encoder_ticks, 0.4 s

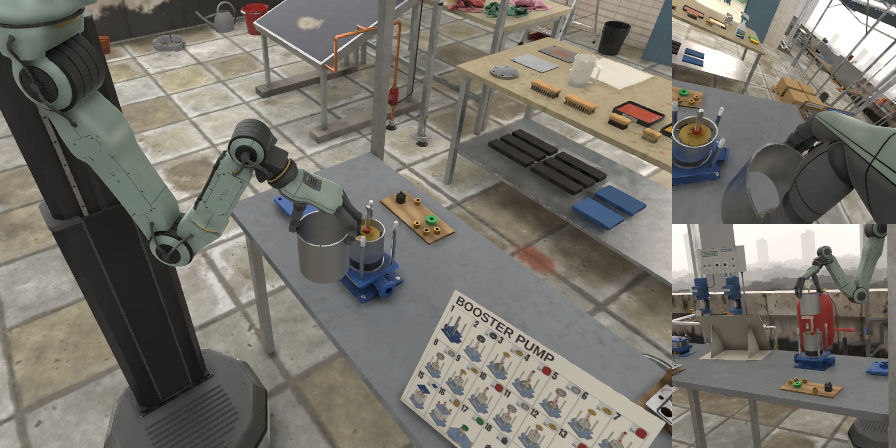R joints -43 15 135 7 -112 1, 391 354 353, -3 6 -100, 67 74 2, 110, tips 19 -10 148, 27 118 150, 6 119 150, -16 113 145. Torso joints 822. Base. Camera 1048 -102 1049, -61 45 -65, 60 80 0
1562,2213,3588,2126,778,2055,110,19,-10,148,27,118,150,6,119,150,-16,113,145,822,0,0,2048

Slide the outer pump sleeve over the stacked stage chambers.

1572,2219,3583,2133,776,2051,95,20,41,150,25,85,152,6,99,150,-15,108,145,822,-41,-1,2104
